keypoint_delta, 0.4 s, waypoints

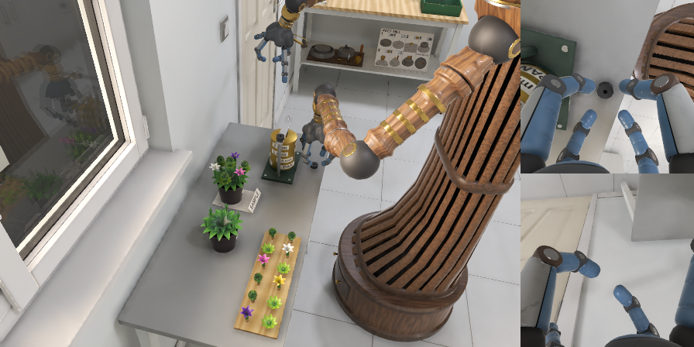R 49 819 1685, -34 93 11, -85 -26 -46, 36, tips 0 -28 163, 146 0 157, 0 28 162, -146 0 158. L 240 1043 1304, 0 100 0, 71 0 70, 58, tips 0 38 179, 38 0 179, 0 -39 179, -39 0 179. Camera 1098, 1 66 75, 100 -2 0

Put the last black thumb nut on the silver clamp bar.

R500500500t500500500i499500500m500500500r500500500 L496531501489499491509499510t500493500i494500500m500507500r507500500
